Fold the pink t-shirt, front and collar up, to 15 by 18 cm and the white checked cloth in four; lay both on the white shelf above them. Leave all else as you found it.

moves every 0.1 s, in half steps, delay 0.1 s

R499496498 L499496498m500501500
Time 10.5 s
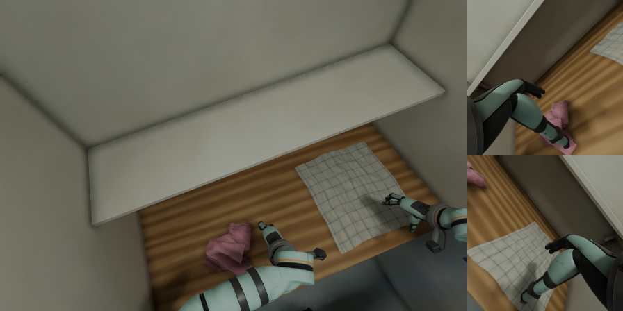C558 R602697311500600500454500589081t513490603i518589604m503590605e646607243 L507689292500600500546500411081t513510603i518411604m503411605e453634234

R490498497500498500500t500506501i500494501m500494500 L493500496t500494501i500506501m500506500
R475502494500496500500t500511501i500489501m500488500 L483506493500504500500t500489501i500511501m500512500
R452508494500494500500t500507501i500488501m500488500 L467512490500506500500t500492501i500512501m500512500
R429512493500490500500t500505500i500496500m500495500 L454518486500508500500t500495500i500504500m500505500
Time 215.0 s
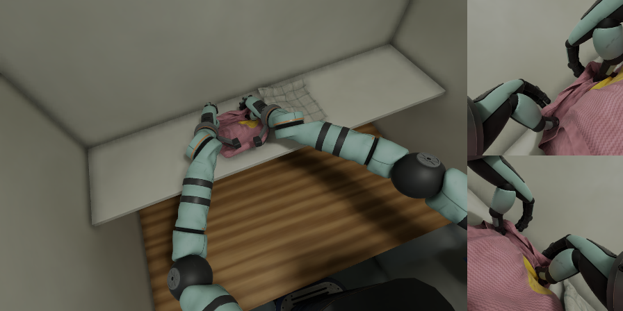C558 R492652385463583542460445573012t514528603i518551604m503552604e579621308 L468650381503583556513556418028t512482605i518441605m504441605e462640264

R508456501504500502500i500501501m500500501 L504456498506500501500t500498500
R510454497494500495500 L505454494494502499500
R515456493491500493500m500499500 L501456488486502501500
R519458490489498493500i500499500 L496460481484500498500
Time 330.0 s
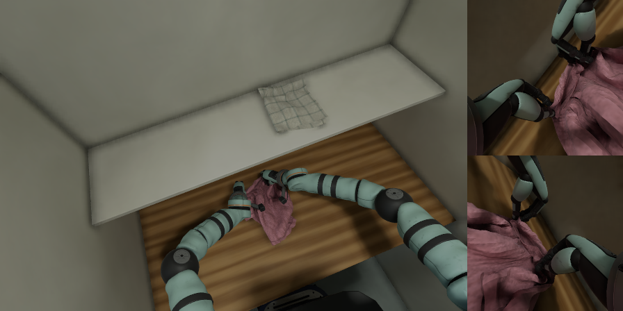C558 R506743366488599510425484564000t508545601i516530600m503557606e583671308 L479743356498599515514515402000t513466605i519454605m503460605e452662272

R496508518 L492508517
R499500508502502500500 L495500508
hold
R500494496502502500500
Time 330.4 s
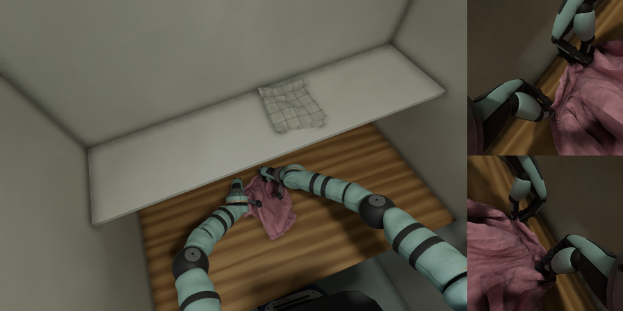C558 R505745369488599511426484565000t509545601i516530600m504557606e577672306 L478745359498599516514516402000t513466605i519454605m503460605e455664273

hold
hold
R503496494t508525484i498489493m500486494 L500498498t504464479
Rt507514492i500498498m500490496 L500500498502500502500t503475487i498513494m501505496
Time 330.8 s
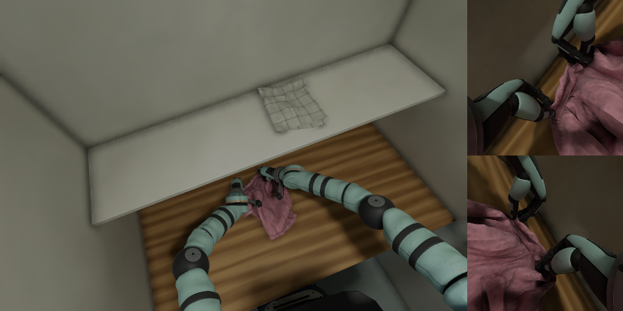C558 R505745370488599511426483565000t509545601i516531600m504557606e577672306 L478745359498599516514517402000t513466605i519454605m503460605e455664273

R503498494500500502500t505492501i501515504m500498498 L500500498t500498497i499498499m500490499
R503500494t504475503i501524504m500503499 L500500498t499515500i499487501m500483501
Rt504474503i501525505m500504500 L500500498t498518500i500486500m499480500
R503498494t505473503i501518503m500505500 Lt498519500i500488500m500483500
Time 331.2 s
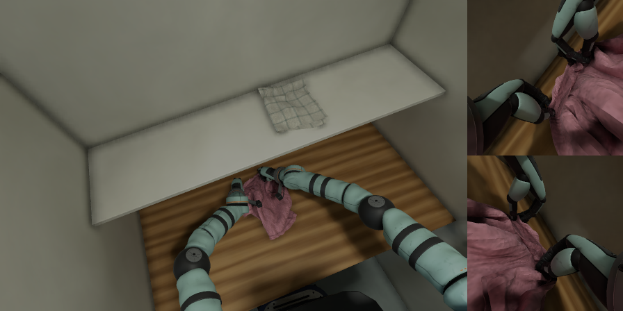C558 R505745369487598511426483565005t510534603i517545603m504558605e577673305 L478746359497598517514517403012t513472604i518445605m504448605e455665273

Rt502487501i500513501 Lt500508500i500492499m500489499
Ri500510500 Lt500501500i500497500m500497500
Ri500509500 Li500501500m500502500
Rm500498500 Lt501493499m500501500
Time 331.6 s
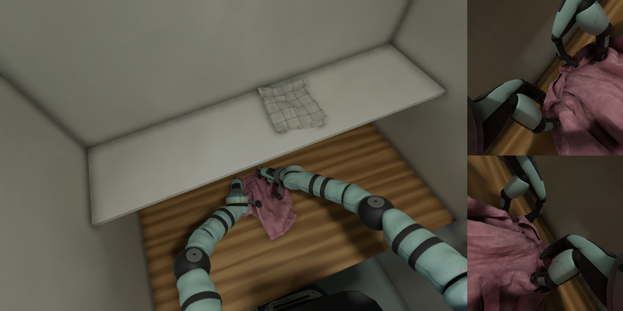C558 R505746369487598511426483565032t513517604i518560605m504564605e577673305 L478746359497598517514517403035t512483604i518436605m503436605e455665273

R503496494m500497500 Lt501486497i500507499m500502499
Rt500505499i500499500m500498499 Lt502481495i500511498m500504499
Rt501512498i500493499m500496499 Lt501485496
Rt501519495i499488498m500494498 Lt499512502i500496501m500501501
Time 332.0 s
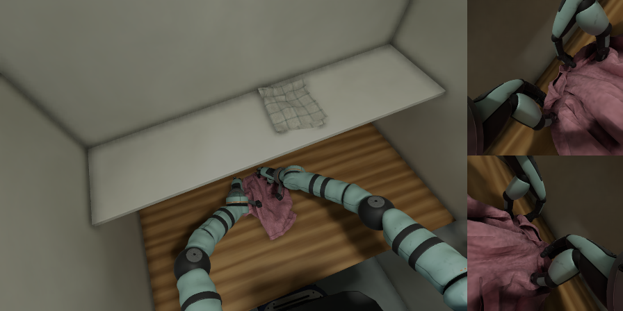C558 R505746369487598511426483565027t513522604i518560605m503562605e577673305 L478746359497598517514517403009t514465600i518446603m504440604e455665273

Rt501517496i499489498 Li500493502
Rt500507498i500495499 Lt499515503m500499501
R503490494t499497502i500501501m500499501 L498492498
R505480494t499494503 L498482498500502500500
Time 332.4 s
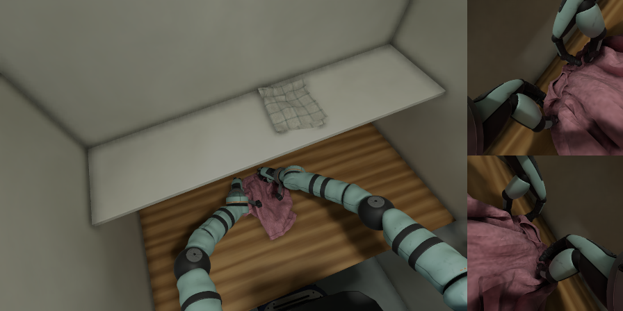C558 R505746369487598511426483565007t514535600i517551603m503558604e577673306 L478746359497598517514517403029t513481604i518440605m504440605e455665273

R504468496500500498500t499494503i500503502 L496470498498504498500
R508454499m500499500e524468523 L492458497498506498500e481460506
R514450497498500498500m500498500 L489452493496508500500
R524452497496500498500t500499500 L486452484496510500500
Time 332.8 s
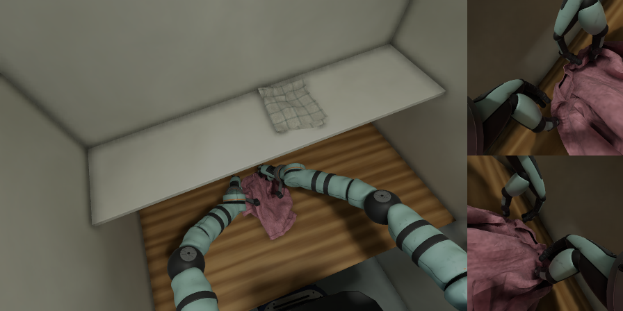C558 R507737370489599511426484565015t513529604i517554605m503558605e584667310 L476737359498599516510516402030t513482604i518440605m504439605e450657273

R533454495496500498500t500499500 L482456476496512500500
R541456492496500496500 L481458470494512499500
R545460489496500496500t500499500 L481462466494512499500
R545466489496500498500 L481466466496512500500
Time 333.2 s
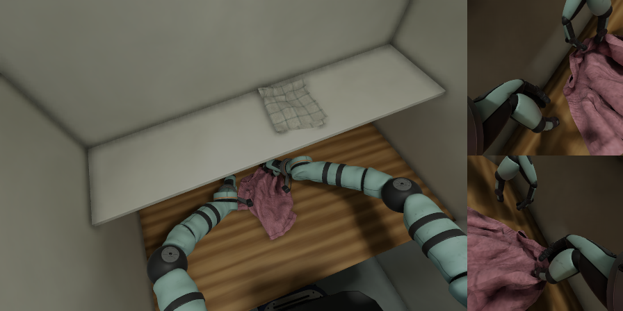C558 R515728369491599509426488566015t513528604i517554605m503557605e596660314 L472729353500599512501512401030t513482604i518440605m504439605e441647270

R545470489496500498500 L481468466496510500500
R545472489496498498500 L484472464494510499500
R546474487496496496500t500499500 L486474464494512501500
R546474485 L486476464496512502500
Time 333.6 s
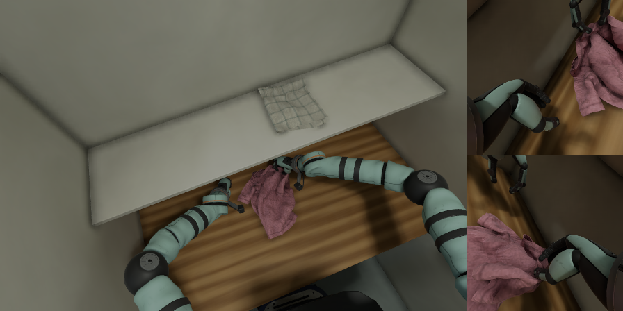C558 R524723367493600507425490565016t513527604i517554605m503557605e607655315 L468723346501600510494510401030t513482604i518440605m504439605e435639265

R548476483496498498500 L486478462496510500500
R546480481496498498500 L488480461496510500500
R540486484496498498500 L492484465496508500500
R529490489498498498500 L495490475496506500500
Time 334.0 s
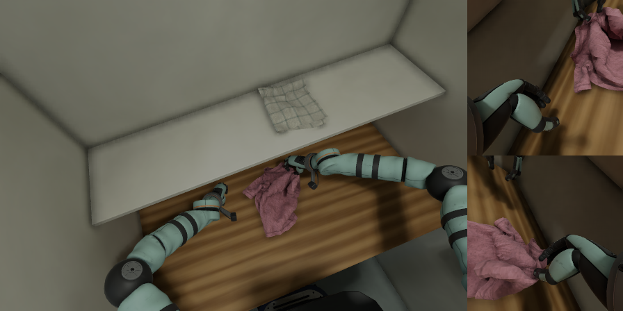C558 R534719364495600505424493564016t512526604i517554605m503556605e617651315 L465719338501600507486507401030t513482604i518440605m504439605e430633260

R517494492 L498494484
Rt500492501i500505500m500504500
Ri500506500
R500496498
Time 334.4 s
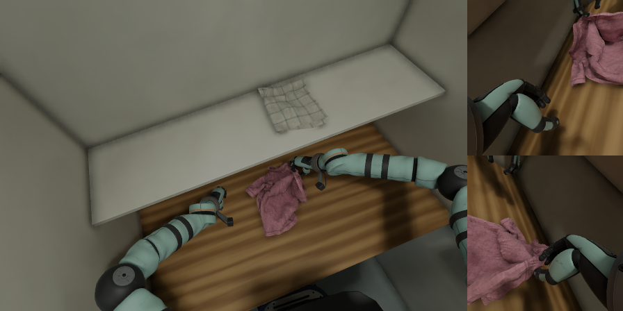C558 R537718363496600504423494564022t512523604i518557605m503558605e619651314 L465719336501600506484506401030t513482604i518440605m504439605e429632259

hold
hold
hold
hold
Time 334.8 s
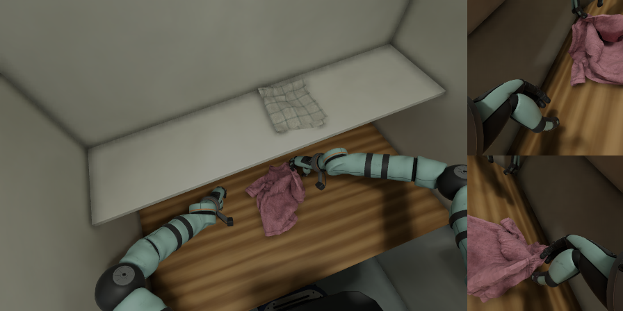C558 R537718363496600504423494564029t512519605i518560605m503560605e619650314 L465719336501600506484506401030t513482604i518440605m504439605e429632259

hold
hold
hold
hold
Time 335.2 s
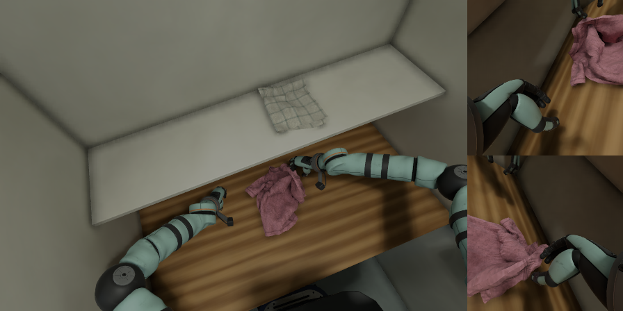C558 R537718363496600504423494564029t512519605i518560605m503560605e619650314 L465719336501600506484506401030t513482604i518440605m504439605e429632259

hold
hold
hold
hold
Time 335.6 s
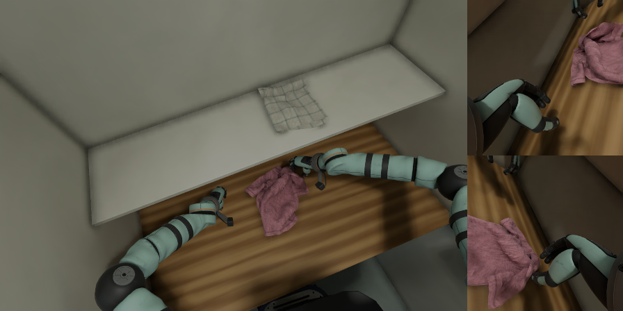C558 R537718363496600504423494564029t512519605i518560605m503560605e619651314 L465719336501600506484506401030t513482604i518440605m504439605e429632259

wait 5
R505498494500502500500t500497500i500502500m500502500 L508498503500502502500t500502500i500498500m500498500
R507500493500506500500 L517500510502506502500
R513504489498510500500 L528504517502510504500
R515506488498514502500 L536510522501512506500
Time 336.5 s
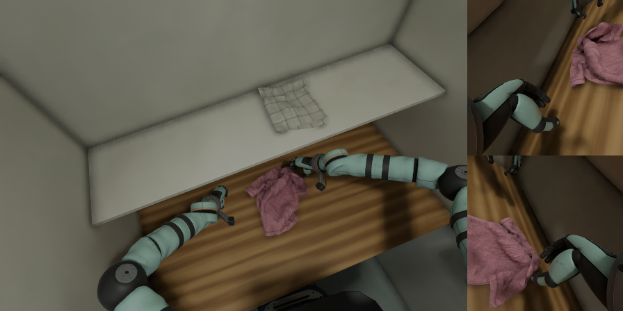C558 R538719362496600504425494566033t512516605i518562605m503562605e621651314 L467719338500600506481506402033t513483604i518438605m503438605e432633262

R515510488498514502500 L538512524503512508500
R516514486498514500500 L536514524503514508500
R514514485498514500500 L534514524503514506500
R513514487498514500500 L532516521503512506500
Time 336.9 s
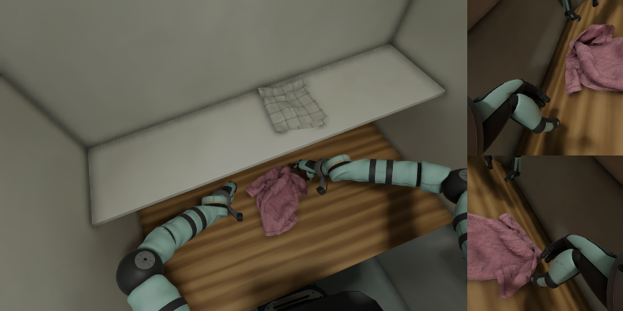C558 R542722359496600503433495574034t512516605i518562605m503562605e624654312 L475723344495600508470506405034t513484604i518438605m503438605e439636269

R511516487498514500500 L532518521501514508500
R511518487498514502500 L530520521501514508500
R509518489498514502500 L528520521503512506500
R507520489498514502500 L526522519503512506500
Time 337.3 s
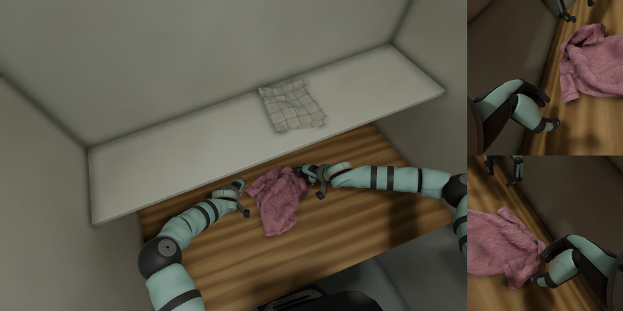C558 R544726357495600501442496581034t512516605i518562605m503562605e625658310 L481728349490599510460505408034t513484604i518438605m503437605e448639275

R505524486500514502500 L524526517504512504500
R505528486500512500500 L522528516504510504500
R505530488500512500500 L521530514504510504500
R505530490500512500500 L517530512502510504500
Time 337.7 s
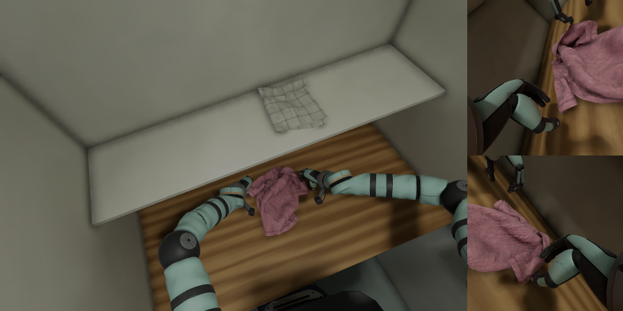C558 R546733355494600501450496587034t512516605i518562605m503562605e625664308 L487734354487598513452505412034t513484604i518438605m503437605e457645279

R503522492500508502500 L513522509502508502500
R503514494500504502500 L510512505
R500504496500502500500
hold
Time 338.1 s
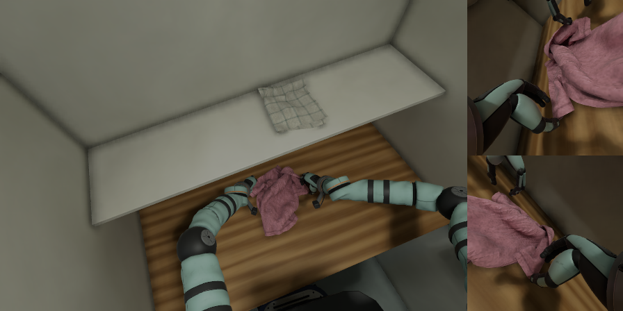C558 R547738354493600501455496589034t512516605i518562605m503562605e625668307 L489739356487598514448505415034t513484604i518438605m503437605e462647281

L498496496
hold
R500498498 L500498496
R500502500 L500502496
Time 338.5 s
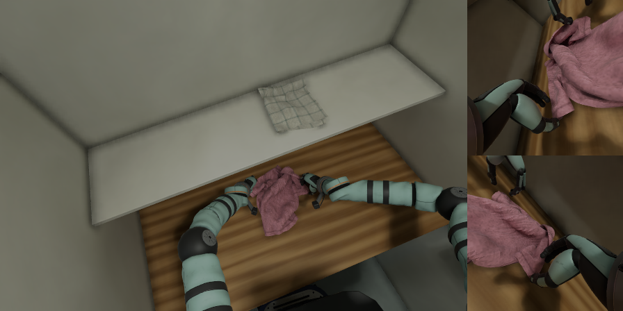C558 R546738354493600501455496589034t512516605i518562605m503562605e625668307 L489739356487598514448505415034t513484604i518438605m503437605e462647281

R500508500 L503506494
R498516500 L503510494502502502500
R498522500e484510502 L503516494
R498524500 L503520494
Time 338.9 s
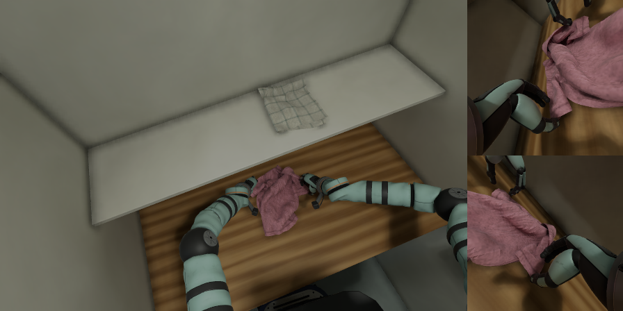C558 R546741354493600501455496589034t512516605i518562605m503562605e623670307 L490742356486598515448505415034t513484604i518438605m503437605e463651280

R498522500 L501518494
R500516500500502498500 L501514494
R498508500 L501508494
hold
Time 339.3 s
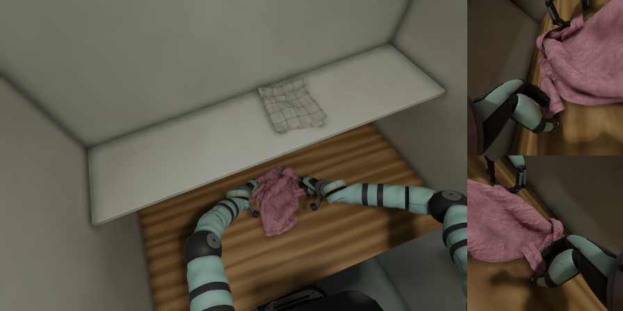C558 R546746355494600501456497590034t512516605i518562605m503562605e621672306 L490746356486598515447505415034t513484604i518438605m503437605e464654280

hold
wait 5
R500498498
R500500498 L501498494
R498502496 L501500494
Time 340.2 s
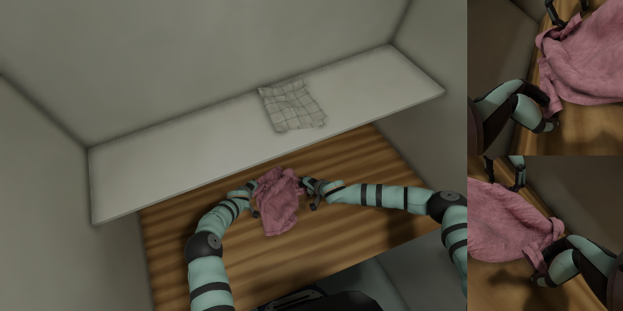C558 R546747355494600501456497590034t512516605i518562605m503562605e621672306 L490746356486598515448505415034t513484604i518438605m503437605e464654280

R498504496
Ri500501500 L498498496
R500502498
Rm500501501
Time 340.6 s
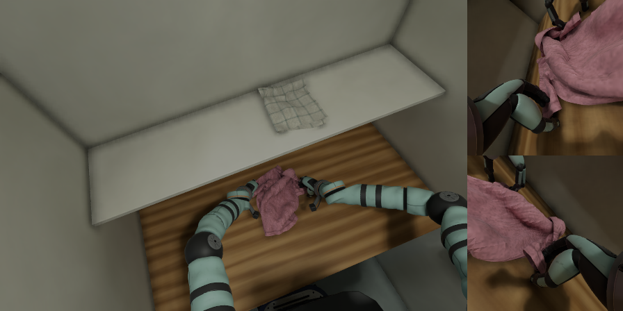C558 R546747355494600501456496590034t512516605i517562605m503562605e621673306 L490747356486598515448505415034t513484604i518437605m503437605e464655280

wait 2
Rt501505500i500497501m500496501 Lt500496500i500505500m500504500
Rt501506500i500496500m500495500 Lt500495500m500505500
Rt500506500i500495500m500495500 Li500506500m500505500
Rt500505500i500494500m500494500 Lt500496500i500506500m500505500
